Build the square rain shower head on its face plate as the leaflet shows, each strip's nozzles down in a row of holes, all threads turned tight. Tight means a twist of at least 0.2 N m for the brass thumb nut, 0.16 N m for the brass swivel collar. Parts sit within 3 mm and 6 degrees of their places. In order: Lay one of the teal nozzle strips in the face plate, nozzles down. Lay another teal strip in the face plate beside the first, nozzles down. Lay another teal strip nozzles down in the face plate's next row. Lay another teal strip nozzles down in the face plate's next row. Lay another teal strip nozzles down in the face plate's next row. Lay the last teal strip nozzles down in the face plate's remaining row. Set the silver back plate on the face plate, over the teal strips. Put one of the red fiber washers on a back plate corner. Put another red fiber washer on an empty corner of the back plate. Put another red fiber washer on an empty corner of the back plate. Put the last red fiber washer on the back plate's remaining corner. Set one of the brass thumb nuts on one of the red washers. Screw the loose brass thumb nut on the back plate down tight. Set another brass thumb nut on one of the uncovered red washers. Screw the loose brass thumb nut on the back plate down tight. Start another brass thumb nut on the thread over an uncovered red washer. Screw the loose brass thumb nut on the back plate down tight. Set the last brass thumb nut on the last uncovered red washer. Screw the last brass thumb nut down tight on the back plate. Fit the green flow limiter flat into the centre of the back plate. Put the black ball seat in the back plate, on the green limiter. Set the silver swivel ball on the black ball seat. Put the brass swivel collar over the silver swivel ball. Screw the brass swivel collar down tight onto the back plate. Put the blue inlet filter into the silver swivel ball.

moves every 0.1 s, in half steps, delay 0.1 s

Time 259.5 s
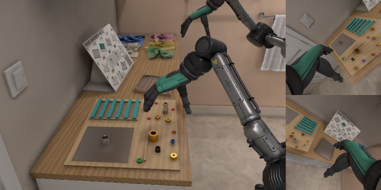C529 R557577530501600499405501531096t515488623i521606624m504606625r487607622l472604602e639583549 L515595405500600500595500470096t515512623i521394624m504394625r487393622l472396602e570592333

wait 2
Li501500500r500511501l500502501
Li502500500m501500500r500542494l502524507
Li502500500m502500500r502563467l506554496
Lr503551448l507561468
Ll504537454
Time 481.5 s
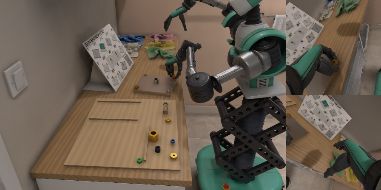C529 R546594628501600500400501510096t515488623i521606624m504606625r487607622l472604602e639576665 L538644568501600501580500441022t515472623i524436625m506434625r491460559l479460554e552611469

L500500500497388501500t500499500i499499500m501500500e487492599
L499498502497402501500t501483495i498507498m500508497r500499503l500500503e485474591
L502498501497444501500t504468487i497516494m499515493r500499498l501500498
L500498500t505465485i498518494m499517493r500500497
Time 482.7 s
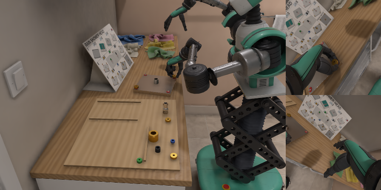C529 R546594627501600500400501510096t515488623i521606624m504606625r487607622l472604602e639576664 L538644568500600499573499431017t516469624i524437625m506436625r490459557l478459552e549602466

L502500497503606499500r500499499
L502500497503602499500t499490497i499506498m500506498l500499499
L499500497503598499500t499491497m500506498
L499500497501598498500t500496499i499502499m500503499
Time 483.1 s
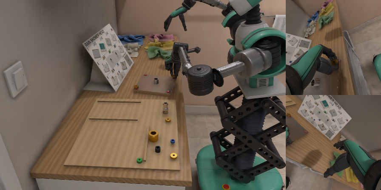C529 R546594628501600500400501510096t515488623i521606624m504606625r487607622l472604602e639576664 L538644567499600499514499401017t515468624i524437625m506435625r490458556l478458551e550600460

L499500497501600498500t500501500i500499500m500500499r500501500l500501500
L501498498503550499500t500502500i500499500m500499500
L500500500501468498500t500503500i500499500m500499500
L501500498501416498500i500498500m500498500
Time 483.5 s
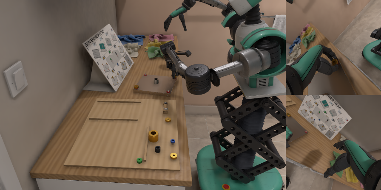C529 R545594628501600500400501510096t515488623i521606624m504606625r487607622l472604602e639576664 L538644567499600500469499405021t515470624i524435625m506434625r490459556l478459551e549602465

L503498499500404500500i500499500m500499500e511512469
L502498501500404500500e511538493
L499498502500400500500
L499498502500396500500
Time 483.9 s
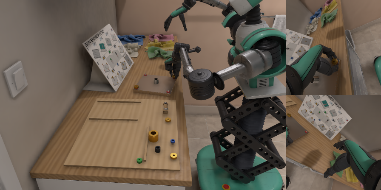C529 R546594627501600500400501510096t515488623i521606624m504606625r487607622l472604602e639576664 L538644567501600499548499412024t515471624i524433625m506432625r490459556l478459551e551605461

L499498502499392502500
L501500503499390502500t500499501m500502500r500500510l501502509e488510582
L501500503499390502500t500498501m500504500e491504597
L501500503497406501500t500501500m500499500l501501507e490486590
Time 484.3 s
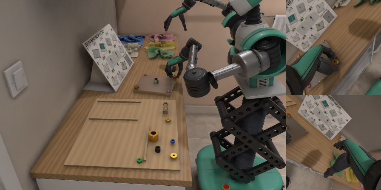C529 R546594627501600500400501510096t515488623i521606624m504606625r487607622l472604602e639576665 L538644567500600501597500475023t515472625i524433625m506434625r491460564l479461558e549608476

L502500501497482501500t501491498i499505499m500503499r499500501l500500501e489474522
L501500498497564501500t502481494i498510498m500507497r500500497l500500497
L501500494497602501500t503471489i498515496m500514495r500500497l501500497
L499498495500610500500t501474490m500512496r500500497
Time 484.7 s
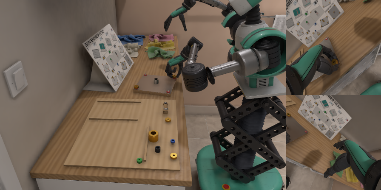C529 R546594628501600500400501510096t515488623i521606624m504606625r487607622l472604602e639576665 L539644568500600499587500451017t518468624i524436625m506436624r490460563l479461557e549604471

L498498496500610500500t500477491r500500497l501499497
L498498496502606501500t498481493i498511496m499511496
L497498498503602499500t498484494i498509497m499509496r500500497
L497498498503598499500t497488496i498507498m500507497l500500498
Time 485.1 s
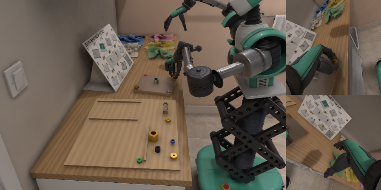C529 R546594628501600500400501510096t515488623i521606624m504606625r487607622l472604602e639576665 L538644567500600499527499404016t517467624i524437625m506436625r490460560l479460554e551601460

L497498498502598501500t499494498i499503499m500503499r500500499l500500499
L496498500502600501500t501500500i501500500m501500500r500500501l500500501
L497498501501564498500t501501500i501500500m500499500
L500498500501486498500t500501500i500499500m500499500
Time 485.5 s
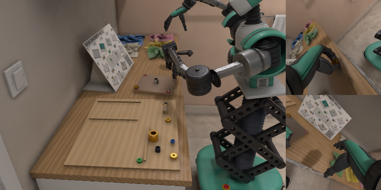C529 R546594628501600500400501510096t515488623i521606624m504606625r487607622l472604602e639576664 L538644567499600500465500406020t519469624i525435625m507434625r491460560l479460554e549602466

L503500499500426500500t499501500i500498500m500498500
L504498498500406500500t499501500e512510468
L503498499501404498500t500501500m500499500e516540489
L501500503500398500500
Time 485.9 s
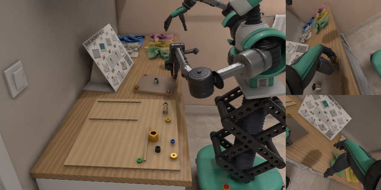C529 R546594627501600500400501510096t515488623i521606624m504606625r487607622l472604602e639576664 L538644567500600499526499404023t518470624i525433625m506432625r490460561l479460555e552605460

L501500503500392500500
L501498503500390500500t500501500r500500501
L500500500499390502500t497500501i499503500m500502500r500500505l500501505e488510579
L501500503497390501500t497499500i499505500m500505500
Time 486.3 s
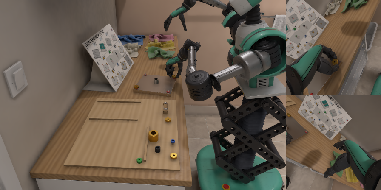C529 R546594627501600500400501510096t515488623i521606624m504606625r487607622l472604602e639576665 L538644567500600500588500453023t517471624i525433625m506432625r491460562l479461556e551609471

L501498503497400501500t498501500i499501500m500501500e493500596
L502500501497472501500t501489497i499505498m500504498r499500500l500499500
L501500498497558501500t503478493i498510497m499508497r500500497l501500497e495478450
L500502496497600501500t503473490i498512496m499511495l501500497
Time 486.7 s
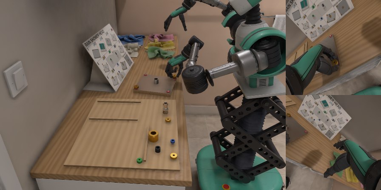C529 R546594628501600499400501510096t515488623i521606624m504606625r487607622l472604602e639576665 L538644568500600500596500472018t516469624i523437625m506436624r490460564l479461558e549608476

L499500495500610500500r500500497l501500497
L498500496500610500500t500477491i498513496m500510496r500500497l501500497e510478425
L498500496500606500500t498480493i499512496m500509497
L498500496500604500500t498481494r500500497l500500498
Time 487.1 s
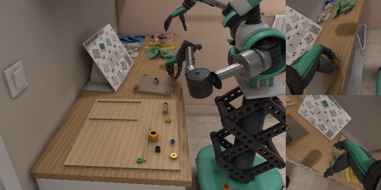C529 R546594628500600500400501510096t515488623i521606624m504606625r487607622l472604602e639576664 L538644567499600499546499411016t518467623i523436625m505436624r490460561l480461555e551603461

L497500498501602498500t497484495i499510497m500508497l500500498
L497500498501602498500t499492498i499504499m500504499r500500499l500500499
L496500500501604498500t501500500i499499500m500501500r500500501l500500501
L497498501503560499500t502501500i499499500m500499500
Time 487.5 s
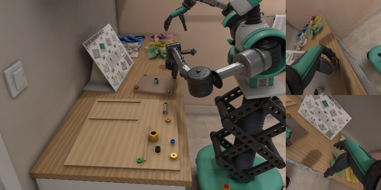C529 R546594628500600500400501510096t515488623i521606624m504606625r487607622l472604602e639576664 L538644567499600499472499404018t517468624i524435625m505435625r491460559l479461553e550603465

L500500500503480499500t501501500i499499500
L501500498501422498500t500501500i500499500m500498500r500500501
L504498498501404498500l501500500e515518472
L503498499500400500500e515544495
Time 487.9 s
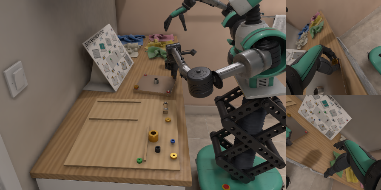C529 R546594627501600500400501510096t515488623i521606624m504606625r487607622l472604602e639576664 L538644567500600500511500401022t518470624i524433625m505433625r491460561l479461555e552605460

L499500502498394499500t500500499
L499500502500390500500m500501499
L501498503500390500500m500502499
L502500501498390499500t497503501i500504500m501502501r499500505l500500505e489508584
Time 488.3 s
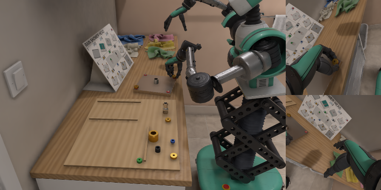C529 R546594627501600500400501510096t515488623i521606624m504606625r487607622l472604602e639576665 L538644567500600500579500439022t518471623i524433625m505434624r491460561l479461554e552611468

L501500503497388501500t497503501m501503501e488496598
L501500503497400501500t498502501i499500500m501498501e486474594
L502500501497440501500t501485496i499507498m500505497r500499500l500499500
Lt503469489i498515495m499513494r500500497l500500497
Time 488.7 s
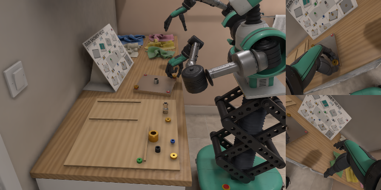C529 R546594628501600500400501510096t515488623i521606624m504606625r487607622l472604602e639576665 L538644568500600501600500501020t515471624i523436625m506435625r490460565l479461559e549608484

Lt503467486i498516494m499515493r500500497
Lt503471489i498514495m500511496r500500497l501500497
L498500499498510499500t502476491i498512496m500509497r500500497l501499498e493482491
L499500497498550499500t502479493i498511497m500507498l501499498
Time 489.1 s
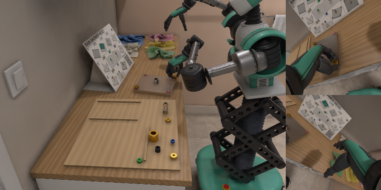C529 R546594628501600500400501510096t515488623i521606624m504606625r487607622l472604602e639576665 L538644568500600500600500500016t516469624i524438625m506438624r490460561l479460555e549607484

L499500497498590499500t501483494i498508497m500506498r500500497l500500498e495470415
L502500497500608500500t501487496i498506498m500504499l500500498
L502500497500610500500t500491497i499505498m500502499r500499497l500500498
L502500497501608498500t499494498i499505499m500502499l500499498e513482428
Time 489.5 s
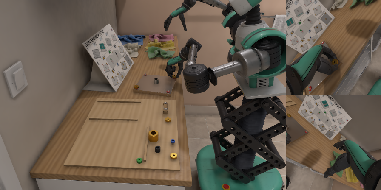C529 R546594627501600500400501510096t515488623i521606624m504606625r487607622l472604602e639576664 L538644567500600499574499433017t516468624i524436625m506437625r490460558l479460553e549602466

L501500498501606498500t499493498i499507498
L501500498503604499500t500489497i498509498m500506498r500499499l500499499
L501500498503600499500t500488497
L499500497503598499500t501495499i500504499m500503499
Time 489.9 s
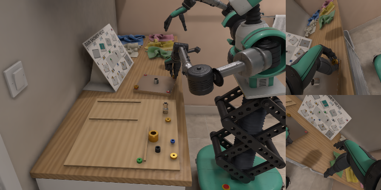C529 R546594628501600500400501510096t515488623i521606624m504606625r487607622l472604602e639576664 L538644567499600499507499400017t515468624i523436625m506436625r490459557l478459551e550599461

L499500497501600498500t501501500i501499500m500499500r500501500
L501500498501556498500i500498500
L501500498501476498500t500502500i500498500m500498500
L502500497500420500500t500502500
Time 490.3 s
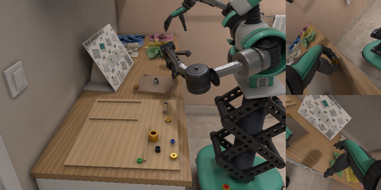C529 R545594628501600500400501510096t515488623i521606624m504606625r487607622l472604602e639576664 L538644567500600499475499403021t516470624i524434626m505434625r490460557l478459551e550601464

L504500498500406500500e512510468
L502498501503404499500t500501500e510526487
L499498502500400500500
L499500502500396500500
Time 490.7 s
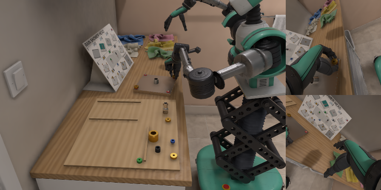C529 R546594627501600500400501510096t515488623i521606624m504606625r487607622l472604602e639576664 L538645567500600499546499411024t516471624i524432626m505432625r490460557l478459551e551604461

L501498503499392502500
L502498501499390502500t499500501i499504500m501501501r500500509l501502508
L502498501499390502500t500499500i499503499m501500500
L501500503497400501500t501487497i499508498m500506498r500500506l500501505e492496595
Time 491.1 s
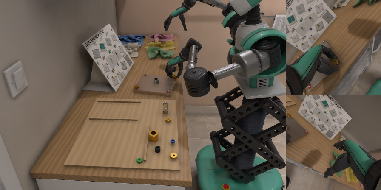C529 R546594627501600500400501510096t515488623i521606624m504606625r487607622l472604602e639576665 L538644567500600501596500473022t515471624i524434626m506433625r491460564l479461557e549608476

L502500501497474501500t502477491i498512496m500511495r499499498l500499498e490470529
L501500498497558501500t503475490i498513496m499511495r500500497
L500498496500600500500m500509496r500500497
L499498497500610500500i498514496m500509497r500500497l500499498
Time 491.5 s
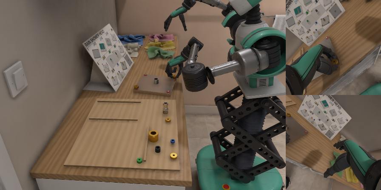C529 R546594627501600500400501510096t515488623i521606624m504606625r487607622l472604602e639576664 L539645567500600500589500454016t516467623i524435625m506437624r490460562l479460556e549604471

L500498500500610500500t501479492l500499498
L500498500500608500500t500481493i498514495m500508497r500500497l500499498
L501498498503604499500t500483494i498513496r500499497l500499498
L501498498503600499500t500485495i498511497m500507498l500499498
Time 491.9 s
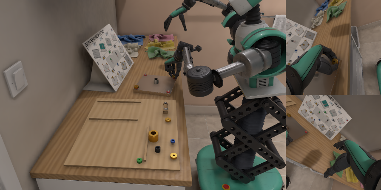C529 R546594628501600500400501510096t515488623i521606624m504606625r487607622l472604602e639576664 L538645567500600499529499404016t515467623i524436625m506436624r490459558l478458553e551601460

L501498498503598499500t501492498i499505499m500504499r500500499l500500499
L501498498503600499500t501500500i500501500m500501500r500501502l500501501
L501498498503570499500t501501500i500499500m500500499
L503498499501494498500t501502500i500499500m500499500
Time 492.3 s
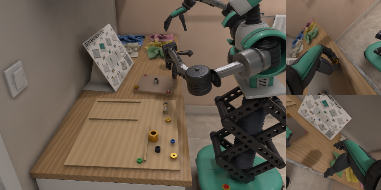C529 R546594628501600500400501510096t515488623i521606624m504606625r487607622l472604602e639576664 L538644567499600500465500406019t516469624i524434626m506435625r490460559l478459553e549602465

L504500498498430499500i500498500m500498500
L505498499500408500500m500499500e511508467
L503498499502404501500e515540486
L499500502500398500500m500502499
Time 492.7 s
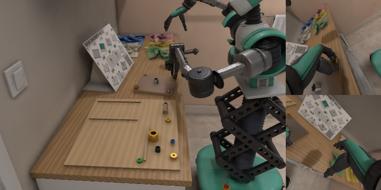C529 R546594627501600500400501510096t515488623i521606624m504606625r487607622l472604602e639576664 L539645567500600499524499403022t516469623i524432626m506432625r490460559l478459553e552605460

L499498502500392500500
L501498503502390501500m500502499
L501498503501390503500t499502501i499504500m500500501r500500507l501502506e489512577
L501498503499390502500t499500501i499505500m500503501e489506596
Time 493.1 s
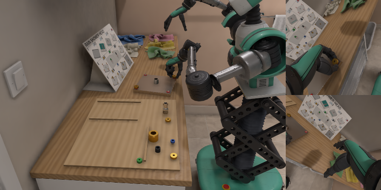C529 R546594627501600500400501510096t515488623i521606624m504606625r487607622l472604602e639576664 L538645567501600500582500442022t516470623i524432626m506434624r490460560l478459554e551609466

L501498503497394501500t499503501e490492599
L502500501497464501500t500491498i499506498m500503499r500500501l500500501e490476536
L502500501499552502500t502477492i498512496m500508496r500500497l500500498
L502500497500598500500t503473490i498514495m500510495
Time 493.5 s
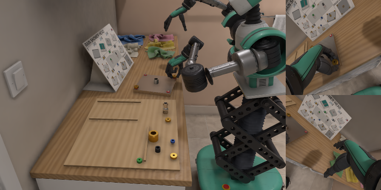C529 R546594628501600499400501510096t515488623i521606624m504606625r487607622l472604602e639576665 L538645568500600500596500473018t515469624i523436625m506437624r490460565l479461559e549606476

L500498496500608500500t502479492i499511496m500507497r500500497l501500497
L501498498500610500500t501481494i499513496m499508497r500500497
L501498498500608500500t499484495m499507497r500500497l501499498
L501498498503604499500t499486495i498513496r500500497l500499498
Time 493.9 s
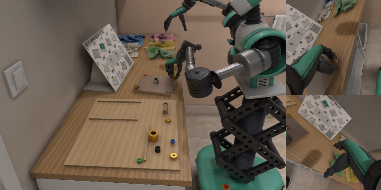C529 R546594628501600500400501510096t515488623i521606624m504606625r487607622l472604602e639576664 L538645567499600498547499412016t517467624i525435625m505436624r490460561l479461556e551603461

L501498498503598499500t498488496i498510497m501506498r500500497l500500498
L498498499503596499500t500493498i499505499m500504499r500500499l500500499
L500498500501600498500t501499500i500501500m500501500r500500501l500500501
L500496500501576498500t501501500i500499500m499500500
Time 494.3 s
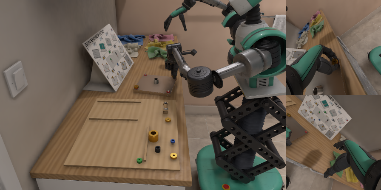C529 R546594628501600500400501510096t515488623i521606624m504606625r487607622l472604602e639576665 L538645567499600499485499401017t516467624i525435626m506435625r491460559l479460554e551602462

L503498499501502498500t501501500i500498500m500499500
L503498499500432500500t500502500i500498500m500498500r500500501
L504498498500406500500i500498500e513510463
L503498499503400499500m500499499e516542484
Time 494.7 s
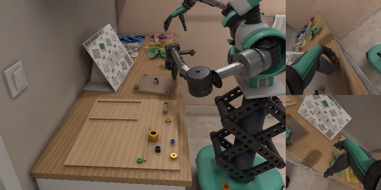C529 R546594627501600500400501510096t515488623i521606624m504606625r487607622l472604602e639576664 L538645567500600499505499400023t516470624i525432626m505432625r491460561l479460555e551604461

L502500501500396500500
L499500502500392500500m500501499
L501498503500390500500
L501498503499388502500t499500501i499504500m501499501r499500505l500501505e489514580
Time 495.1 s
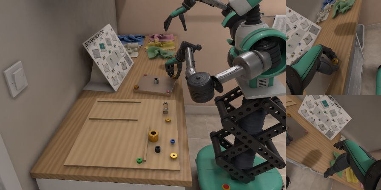C529 R546594627501600500400501510096t515488623i521606624m504606625r487607622l472604602e639576665 L538645567501600500575499434023t516470624i525432626m505433624r491460561l479460555e552610466

L501498503499388502500t499499500i499505499m501503501e489508596
L501500503497392501500e487482599
L499500502497426501500t499499500i499502500m500504500e488472570
L500498500498470503500t500493498i499504499m500501499r500500499l500500499
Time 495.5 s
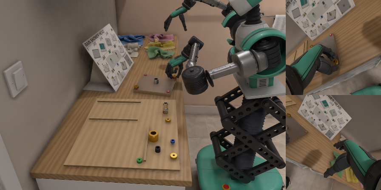C529 R546594628501600500400501510096t515488623i521606624m504606625r487607622l472604602e639576665 L538645568500600501600500500021t515471624i524435625m506435625r490460566l478461560e549608484

Lt502484496i499508498m500505498r500500497l501500497
Lt502485496m500504498
L498498499498504499500t501491497i499506498m500501499r500500497l501499497
L498498499498538499500t501490497i499507498m500501499r500500497l501499497
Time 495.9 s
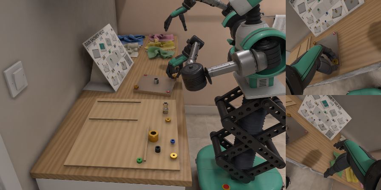C529 R546594628501600500400501510096t515488623i521606624m504606625r487607622l472604602e639576664 L539645567500600500600500502018t515469624i524436625m506437624r490460563l479461557e549608485

L498500499500580500500
L499498497500604500500t502487496i499507498m500502499r500500497l500500498e502478403
L502498497500610500500t502484495i498509497m500504499r500499497l500500498
L501498498503610499500i498510497l500500498
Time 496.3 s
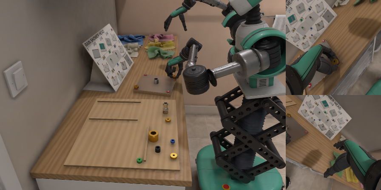C529 R546594627501600500400501510096t515488623i521606624m504606625r487607622l472604602e639576664 L538645567500600498584499446017t515468624i524435625m506437624r490460560l479460554e549605472

L501498498503608499500t501485495i498512496m500505498r500499498l500499498e510480441
L501498498503604499500r500499498l500499498e503470464
L501498498503600499500
L501498498503598499500t502492498i499506499m500503499
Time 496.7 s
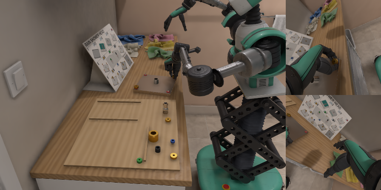C529 R546594628501600500400501510096t515488623i521606624m504606625r487607622l472604602e639576664 L538645567499600499512499401017t514467623i524435625m506436624r490459557l478459552e550599460

L501498498501600498500t501499500i500501500m500501500r500500501l500501501
L501498498501576498500t501501500i500499500m500499500
L503498499503502499500t500502500i500499500
L504498498501434498500t500502500i500499500m500499500
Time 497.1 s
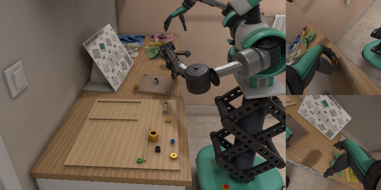C529 R545594628501600500400501510096t515488623i521606624m504606625r487607622l472604602e639576664 L538645567499600500470499404020t514469624i525433626m506434624r490459558l478460552e549601464

L505498496500406500500i500499500e510500464
L503498499500402500500e510520480
L502500501500400500500m500502499
L501500503500398500500
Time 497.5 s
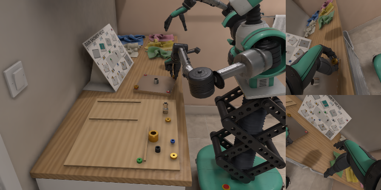C529 R546594627501600500400501510096t515488623i521606624m504606625r487607622l472604602e639576664 L538645567500600499541499409023t514470624i525432626m506432625r490459558l478460553e551603460

L501498503502394501500m500502499
L501498503501390503500t501502500i499502499m500500501r500501502l501500502
L501498503499390502500t501499501i499505500m500503501r500501508l501501507
L501500503497390501500e492502603
